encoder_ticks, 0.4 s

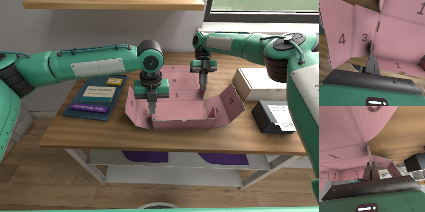R joints 96 14 -126 45 138 -113 23, 644 -206 52, -72 -1 -69, 2 -100 0, 2. L joints 88 23 -86 107 94 -94 87, 489 21 84, -10 0 -100, 5 -100 0, 0. Torso joints 506. Base. Head -1 49. Camera 133 0 515, 66 -1 -75, -1 -100 0
3135,2204,609,2554,3617,757,2309,2,3046,2306,1066,3260,3120,981,3039,0,506,0,0,2048,2040,2602

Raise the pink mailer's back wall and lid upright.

3225,2330,645,2841,3504,994,2431,0,3041,2305,1063,3258,3120,983,3038,0,506,0,0,2048,2041,2602
